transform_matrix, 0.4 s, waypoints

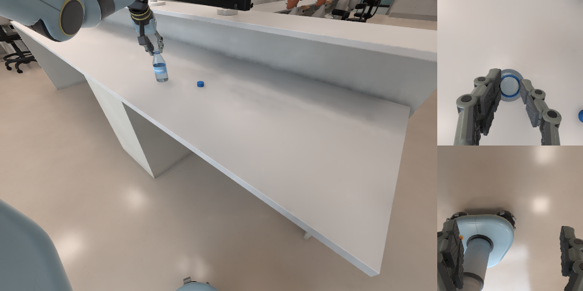R 510 -241 41, -4 0 -100, 0 -100 0, 104. L 553 768 128, 37 36 -86, 70 -71 1, 23. Camera 135 55 343, 54 48 -69, 66 -75 0
right matrix: 0.999 0.000 -0.040 0.510 0.000 -1.000 0.001 -0.241 -0.040 -0.001 -0.999 0.041; gripper: 0.104
left matrix: 0.608 0.704 0.369 0.553 0.606 -0.711 0.358 0.768 0.514 0.006 -0.858 0.128; gripper: 0.023

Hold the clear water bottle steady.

right matrix: 0.989 0.098 0.107 0.524 0.088 -0.991 0.096 -0.215 0.115 -0.086 -0.990 0.039
left matrix: 0.641 0.664 0.385 0.557 0.571 -0.748 0.338 0.742 0.513 0.004 -0.859 0.155; gripper: 0.014
